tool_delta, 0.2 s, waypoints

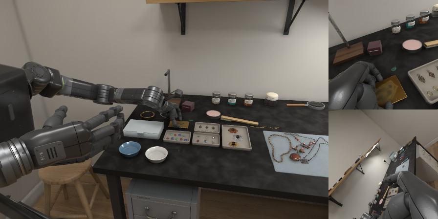R -154 203 408, 14 1 99, 99 1 -14, 96, tips 15 -12 123, 21 106 124, 4 106 125, -13 107 122, -28 104 102. L 55 539 931, 39 92 -9, -22 0 -98, 33, tips 16 -13 114, 16 -78 115, 6 -45 64, -10 -41 57, -22 -41 52. Camera 550, -1 45 89, 100 3 0

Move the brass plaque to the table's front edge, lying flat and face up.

R501499500500500500500 L507500483500500500485t501481496i502517495m500500500r499499499l500499499
